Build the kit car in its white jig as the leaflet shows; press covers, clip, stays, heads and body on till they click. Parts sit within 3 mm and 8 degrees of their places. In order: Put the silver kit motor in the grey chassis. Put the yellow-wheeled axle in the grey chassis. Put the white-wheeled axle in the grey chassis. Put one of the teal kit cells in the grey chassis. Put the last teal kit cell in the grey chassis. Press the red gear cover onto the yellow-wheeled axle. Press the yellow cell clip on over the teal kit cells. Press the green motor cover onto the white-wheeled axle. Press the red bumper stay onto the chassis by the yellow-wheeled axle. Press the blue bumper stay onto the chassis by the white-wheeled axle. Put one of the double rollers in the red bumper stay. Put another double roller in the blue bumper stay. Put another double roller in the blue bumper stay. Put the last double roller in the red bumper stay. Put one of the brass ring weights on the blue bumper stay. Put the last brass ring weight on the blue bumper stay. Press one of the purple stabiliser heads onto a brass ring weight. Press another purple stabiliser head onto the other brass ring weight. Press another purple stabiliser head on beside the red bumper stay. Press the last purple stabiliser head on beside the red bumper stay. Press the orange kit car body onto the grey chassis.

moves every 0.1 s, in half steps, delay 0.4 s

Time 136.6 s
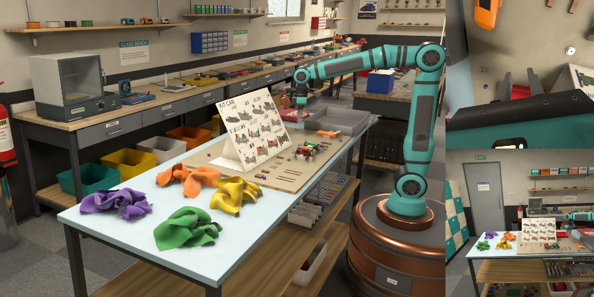C519 R596632722500600499495499400031

R509538573500424500500
R507534552500444500500
R504522529502466501500
R503512514
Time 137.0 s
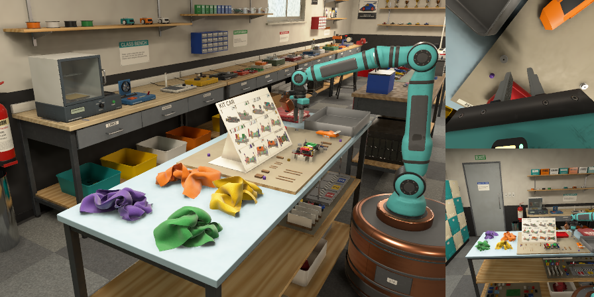C519 R598638740500600500549500413031

hold
hold
hold
hold
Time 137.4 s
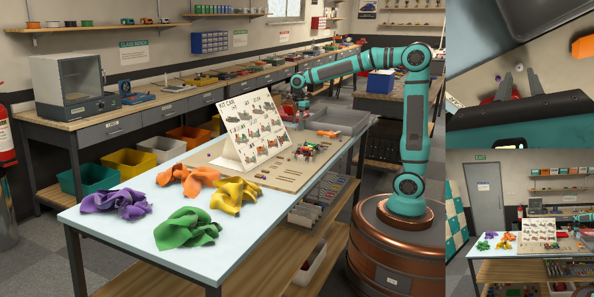C519 R599643748500600499573500432031

hold
hold
R503498497
hold
R502498496
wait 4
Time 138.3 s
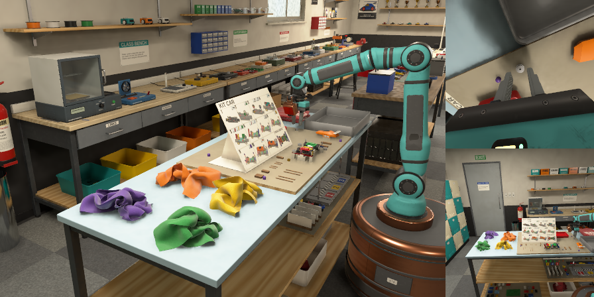C519 R599644748500600500574500433031

R504512499
R504524499
R504534499
R503534497
R501526499
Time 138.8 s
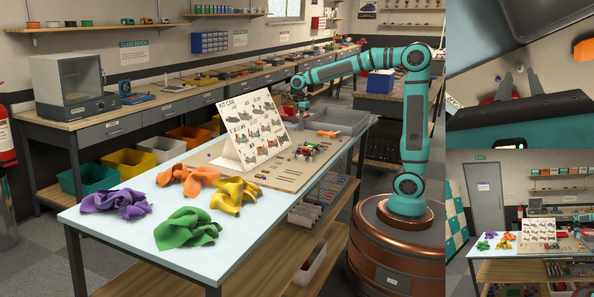C519 R599644748500600500574500433031

R501518499
hold
hold
hold
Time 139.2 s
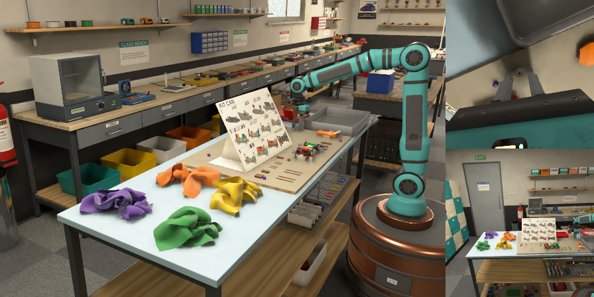C519 R599649748500600500574500433031

hold
R501498499500500500469
hold
hold
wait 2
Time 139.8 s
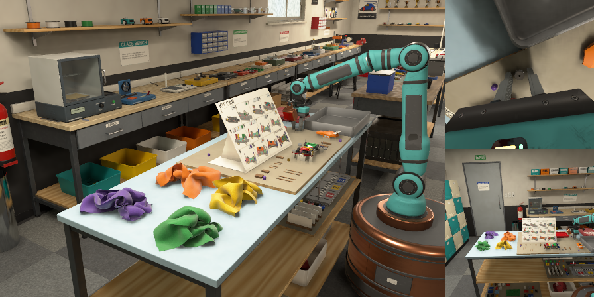C519 R599651748500600500574500433031

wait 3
R501484499
R503470494500504500500
R501454475500518500500
R500444446500538500500
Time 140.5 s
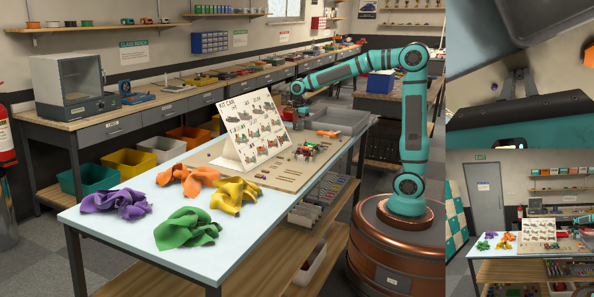C519 R599651748500600500574500433018

R495446411500566500500
R494452381500586500500
R494462365500600500500
R495468357500606500500
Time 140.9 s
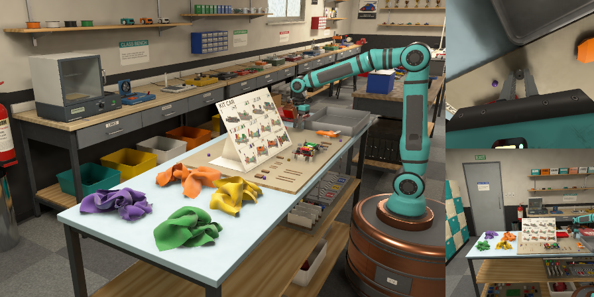C519 R599647746500600500571500429018

R495474354499610502500
R493478353499610502500
R494480352498610502500
R494480352498610500500
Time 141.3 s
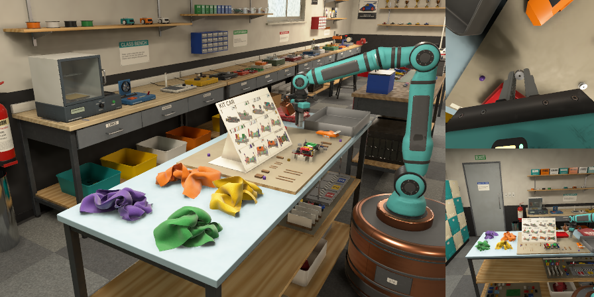C519 R598640729500600500533500405018

R494484352498612500500
R495486353498610501500
R493492361498604501500
R495496374498596501500
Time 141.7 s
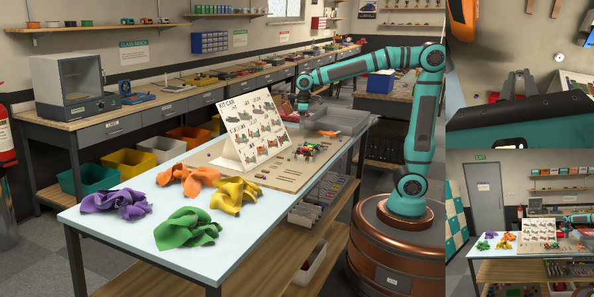C519 R596637706500600501474501404018

R496502400497576500500
R498506428497554500500
R500506458498532499500
R500506478
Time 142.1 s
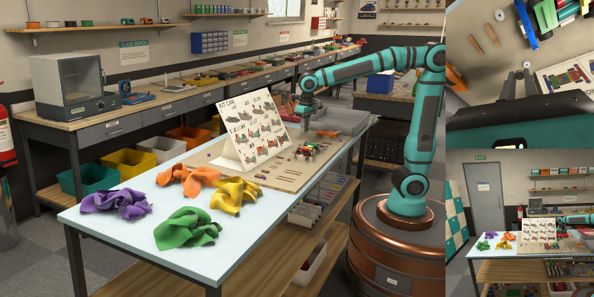C519 R595635684500600501425500434018

R502502492500508500500
hold
hold
hold
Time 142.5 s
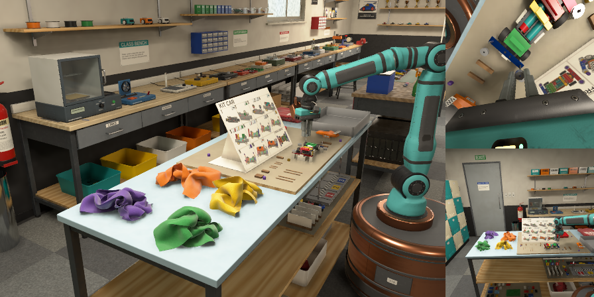C519 R594636673500600500409500459018

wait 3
R502498501
hold
hold
R502504501
R502508501
R502512501
R502514501
R502516501
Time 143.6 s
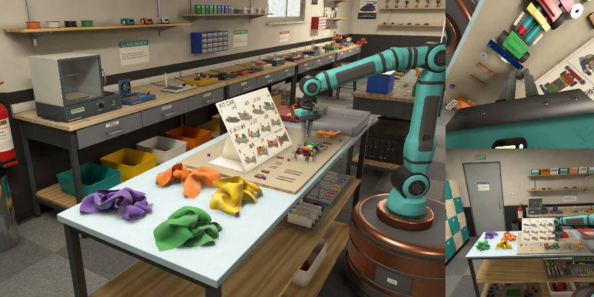C519 R594636672500600500408500461018

R502518501
R500520500
R500520500
R502520501
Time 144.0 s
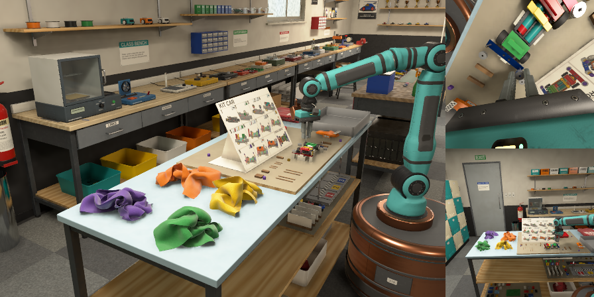C519 R594638672500600500408500461018

R503520499
R503514499
hold
hold
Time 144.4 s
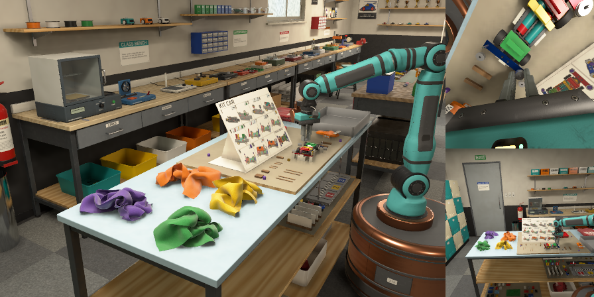C519 R594641672500600500408500461018

hold
R502498501500500500510
R502498501500500500508
hold
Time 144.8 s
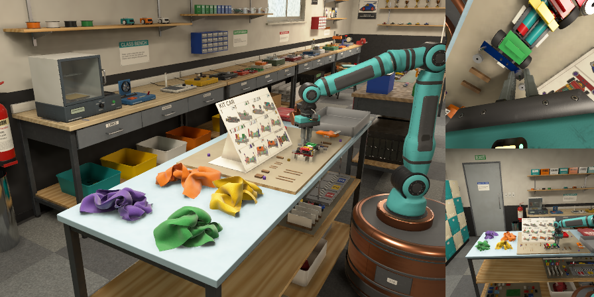C519 R594644672500600500408500461018

hold
hold
hold
R502486501
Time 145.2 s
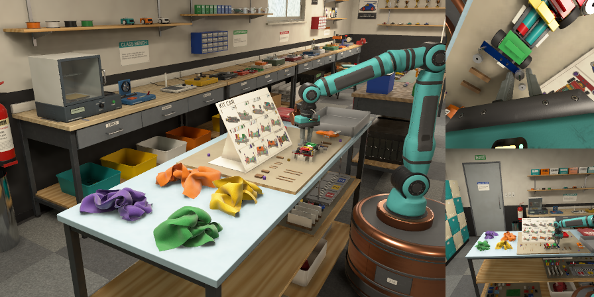C519 R594644672500600500408500461026

R502472501
R504448500500504500500
R512434498500512500500
R529444497500538500500
R547464495500562500500
R561488494500582500500
R568504492500592500505
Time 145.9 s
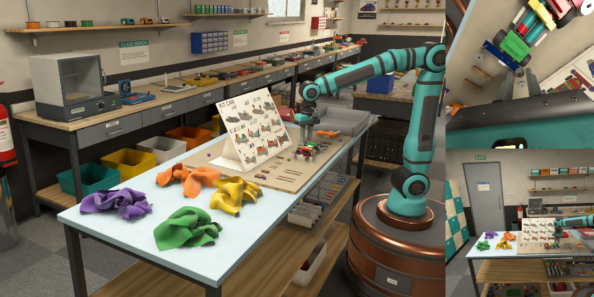C519 R594641672500600500408500462026

R569514493500596500500
R570522492500596500500
R568528493500592500500
R562532493500586500500
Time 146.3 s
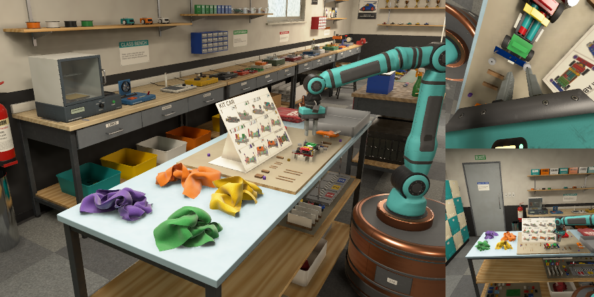C519 R600634672500600500401500488026

R550534496499568498500
R536532498499548498500
R520524498499528498500
R512516498
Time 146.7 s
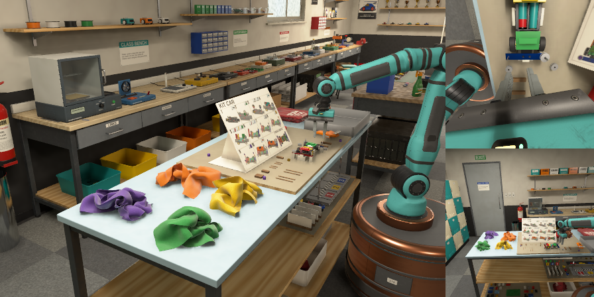C519 R611637670499600500408499539031

hold
hold
hold
R501498501
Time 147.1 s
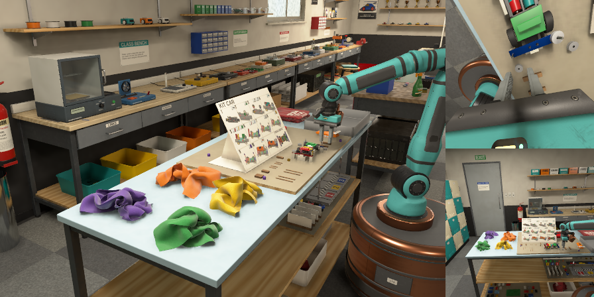C519 R617643670500600500424500565031

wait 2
R501512501
R500526500
R501536499
R501536499501500501500
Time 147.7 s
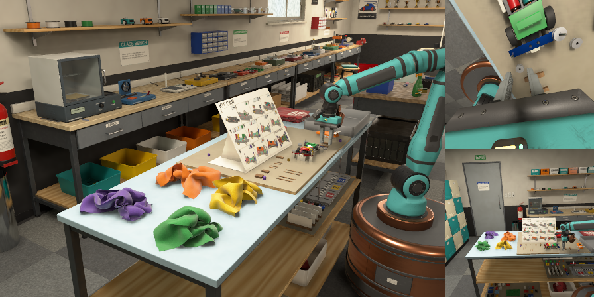C519 R618644670500600500426500567031

R503526500
R501518501
hold
hold
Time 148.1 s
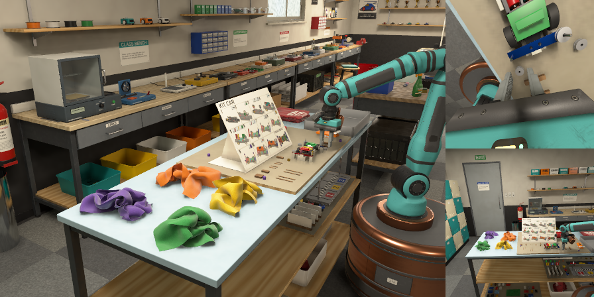C519 R617648670500600500426501567031

hold
hold
R503498500500500500469
hold
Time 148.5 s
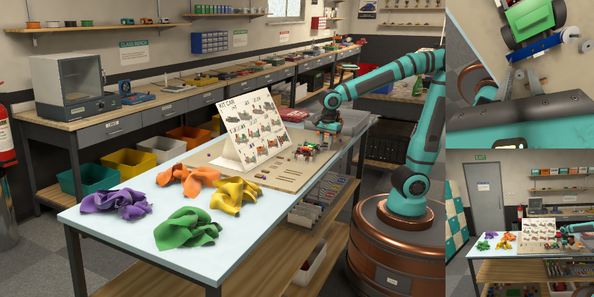C519 R617651670500600500426500567031

hold
hold
hold
hold
R501486499
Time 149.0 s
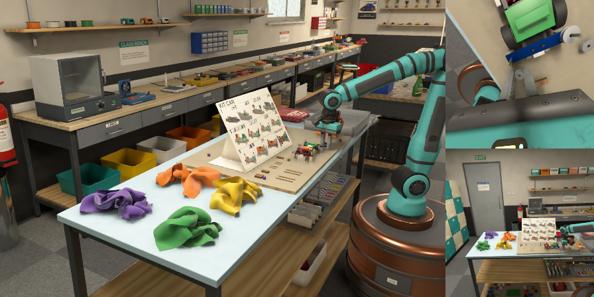C519 R618651670500600500426500567017

R501470499
R499440496
R493416490
R479410473
R468420459
R465454456
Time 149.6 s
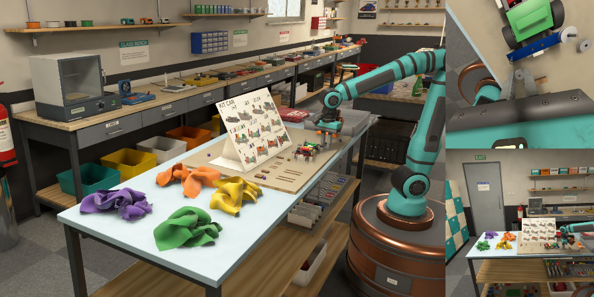C519 R618649670500600500426500567017

R472484463
R483502478
R492506488
hold
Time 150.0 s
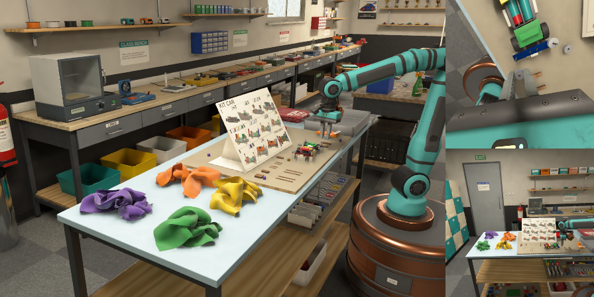C519 R614636666500600501426500567017

hold
hold
hold
R501506501
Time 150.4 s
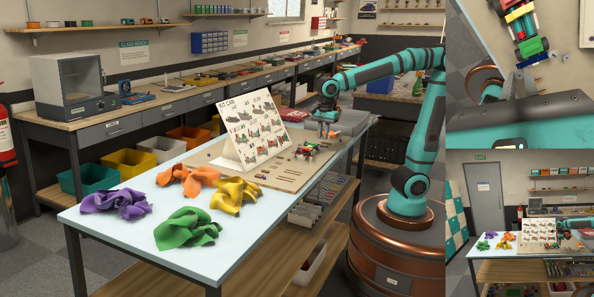C519 R611636662500600500426500567017

R503512500
R503516500
R503516500
R501516501
R501518501
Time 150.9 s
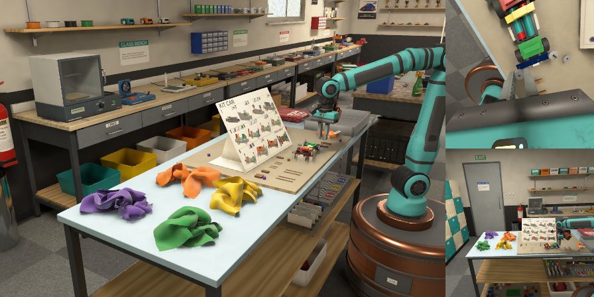C519 R611636662500600500426500567017

R501520501
R501520499
R501520499
R503518500
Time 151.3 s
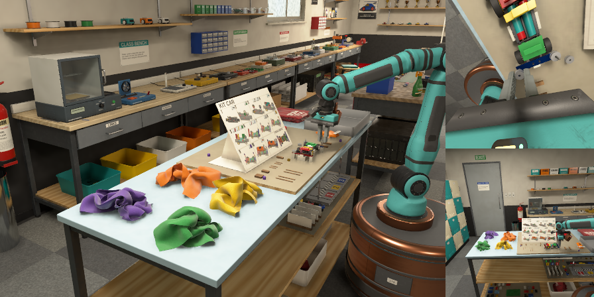C519 R611639662500600500426500567017

R503514500
hold
hold
hold
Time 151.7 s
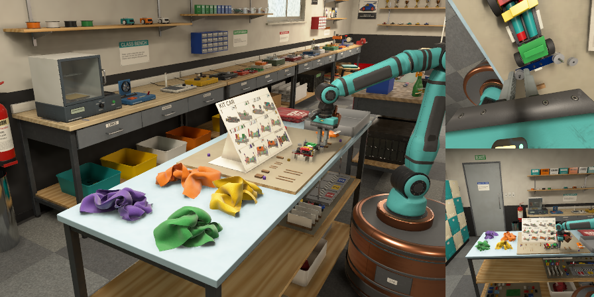C519 R611643662500600500426500567017

R500498500500500500510
R500498500500500500508
hold
R503498500
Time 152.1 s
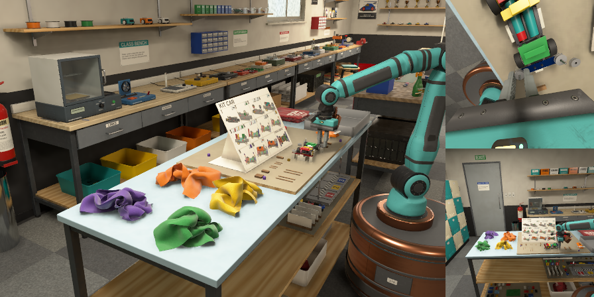C519 R611644662500600500426500567017

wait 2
R501486501
R501470501
R498446504500496500500
R492430510500486500500
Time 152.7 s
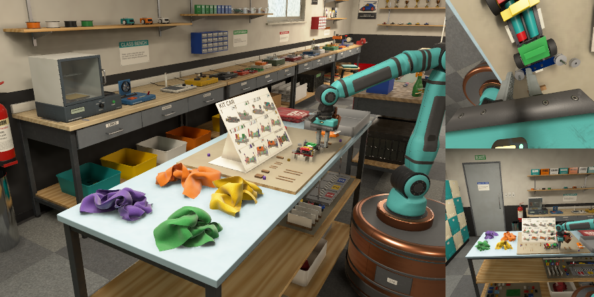C519 R611644662500600500426500567025

R476436527500462500500
R457454548500436500500
R444478564500416500500
R438494571500408500506
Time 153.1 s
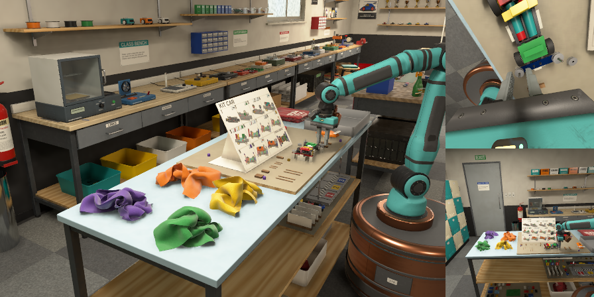C519 R611641662500600500426500567025

R438508573500404500500
R438520574500404500500
R442536569500412500500
R450548559500424502500
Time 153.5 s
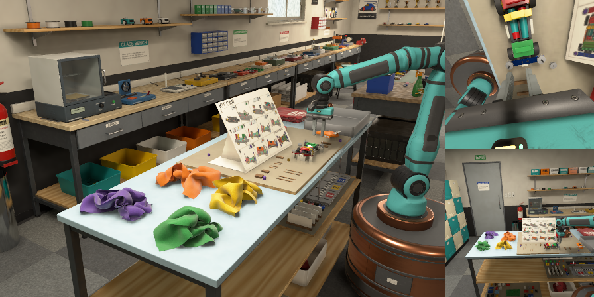C519 R605633668500600500410500544025

R465550542500446502500
R480542525502468502500
R491530510502484500500
R499516504
